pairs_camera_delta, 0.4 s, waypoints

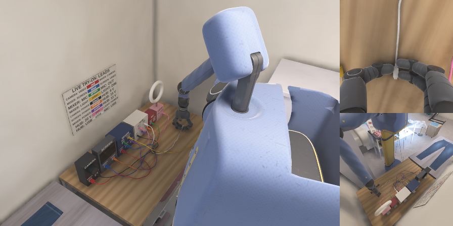R 92 115 1866, -1 80 61, -95 -20 25, 6, tips 0 -17 158, 15 9 159, -15 15 159. Base. Camera 1234, 4 -79 -61

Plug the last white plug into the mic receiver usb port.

position x=+1 y=-1 z=-2 rotation rx=-0.1 ry=+0.1 rz=-0.2 grip=-6 thumb thumb_x=+0 thumb_y=+4 thumb_z=-1 index index_x=+0 index_y=-1 index_z=+0 middle middle_x=+0 middle_y=-2 middle_z=+0 | base forward=+0 left=+0 turn_left=+0.0
